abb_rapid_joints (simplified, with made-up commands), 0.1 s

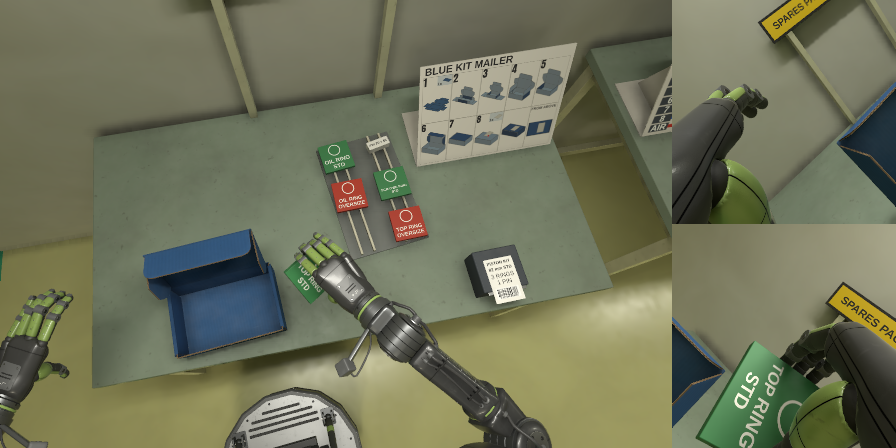R joints 6 66 3 132 61 -38 15, 460 -235 1129, 55 31 -78, 67 39 63, 86, tips 15 -12 123, 21 89 125, 4 89 125, -12 89 122, -28 106 101. L joints 8 57 6 131 65 -49 8, 459 239 1124, 51 -31 -80, -70 40 -60, 96, tips 15 36 106, 21 -130 107, 4 -131 108, -12 -131 104, -30 -124 84. Torso joints 476. Base. Camera 261 -230 1945, 32 -8 -94, -25 -97 0
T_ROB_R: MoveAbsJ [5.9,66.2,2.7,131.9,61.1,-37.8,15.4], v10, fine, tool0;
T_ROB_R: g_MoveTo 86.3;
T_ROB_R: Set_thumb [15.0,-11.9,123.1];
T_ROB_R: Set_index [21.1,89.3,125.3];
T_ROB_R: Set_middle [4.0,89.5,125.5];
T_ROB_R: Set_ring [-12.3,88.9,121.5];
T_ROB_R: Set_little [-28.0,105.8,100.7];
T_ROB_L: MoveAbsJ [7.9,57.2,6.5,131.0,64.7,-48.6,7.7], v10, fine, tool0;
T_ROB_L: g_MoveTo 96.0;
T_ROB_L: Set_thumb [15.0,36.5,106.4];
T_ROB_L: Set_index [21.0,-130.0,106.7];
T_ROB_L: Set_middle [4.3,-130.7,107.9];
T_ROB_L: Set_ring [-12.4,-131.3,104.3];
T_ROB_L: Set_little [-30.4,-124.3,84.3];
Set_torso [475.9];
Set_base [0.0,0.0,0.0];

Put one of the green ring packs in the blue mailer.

T_ROB_R: MoveAbsJ [6.7,66.1,1.9,131.5,61.1,-37.9,15.3], v200, fine, tool0;
T_ROB_R: g_MoveTo 71.0;
T_ROB_R: Set_thumb [16.0,0.1,126.1];
T_ROB_R: Set_index [20.1,82.3,126.3];
T_ROB_R: Set_middle [4.1,85.4,125.3];
T_ROB_R: Set_ring [-12.5,85.8,121.5];
T_ROB_R: Set_little [-28.0,106.8,100.7];
T_ROB_L: MoveAbsJ [8.3,57.1,6.0,130.6,64.7,-48.5,7.5], v200, fine, tool0;
T_ROB_L: Set_thumb [14.6,36.6,105.4];
T_ROB_L: Set_index [20.9,-130.1,106.6];
T_ROB_L: Set_middle [4.3,-130.5,107.6];
T_ROB_L: Set_ring [-12.3,-131.2,104.4];
T_ROB_L: Set_little [-30.7,-125.9,83.3];
Set_base [-31.1,-2.1,0.5];
